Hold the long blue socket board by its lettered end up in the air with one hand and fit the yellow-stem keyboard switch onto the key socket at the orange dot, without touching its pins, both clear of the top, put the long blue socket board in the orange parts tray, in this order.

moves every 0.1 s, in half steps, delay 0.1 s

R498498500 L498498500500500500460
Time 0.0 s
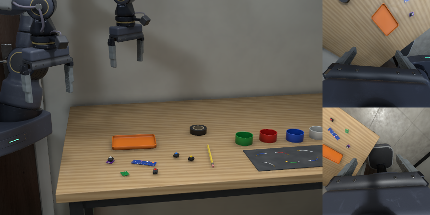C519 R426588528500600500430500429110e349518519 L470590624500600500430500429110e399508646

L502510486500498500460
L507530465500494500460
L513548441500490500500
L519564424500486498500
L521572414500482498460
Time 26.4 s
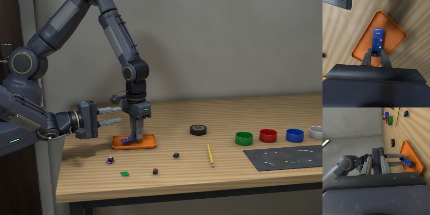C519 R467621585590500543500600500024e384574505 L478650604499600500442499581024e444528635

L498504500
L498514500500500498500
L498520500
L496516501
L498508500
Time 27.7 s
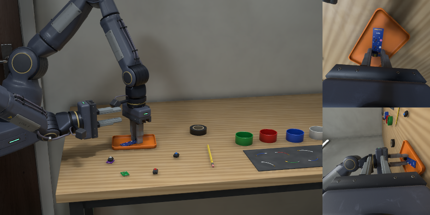C519 R467621585590500543500600500024e384574505 L478654604499600499442500581024e446530634

hold
L498494500
L498474500
L496448499
L496420499
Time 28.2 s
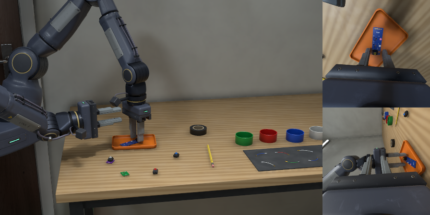C519 R467621585590500543500600500024e384574505 L478650604499600500442500581034e445529635

L498402500
L498402500
L498416500
L498448498
L498484498
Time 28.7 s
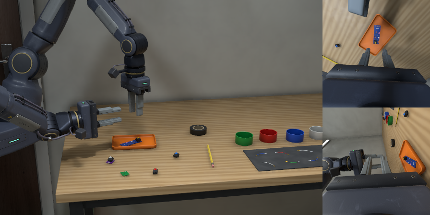C519 R467621585590500543500600500024e384574505 L478627604500600500442500581034e430518639

hold
hold
hold
hold
hold
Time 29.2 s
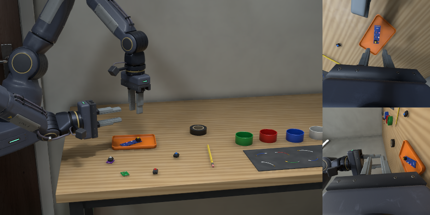C519 R467621585590500543500600500024e384574505 L478626604499600500442500581034e429518639

hold
hold
hold
hold
hold
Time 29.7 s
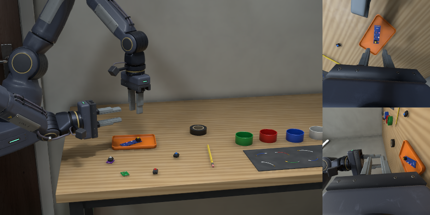C519 R467621585590500543500600500024e384574505 L478626604499600500442500581034e429518639

done
